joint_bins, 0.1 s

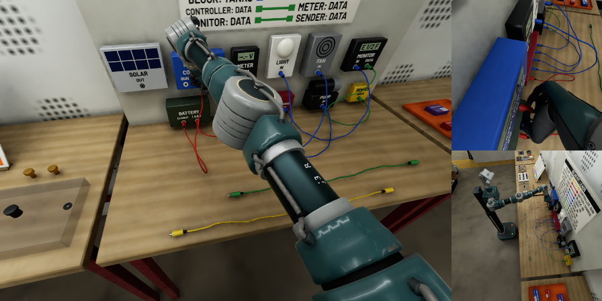R joints 95 -7 -72 12 51 -85 128, 801 -68 178, 49 31 -82, -11 -91 -41, 1, tips 16 35 106, 19 57 107, 7 45 63, -11 43 56, -22 42 51. Torso joints 658. Base. Head -12 45. Camera 133 -19 522, 69 -15 -71, -21 -98 0

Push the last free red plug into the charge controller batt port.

129 124 127 120 130 131 125 0 128 128 128 128 128 128 128 128 128 128 128 128 128 128 128 129 128 128 128 128 128
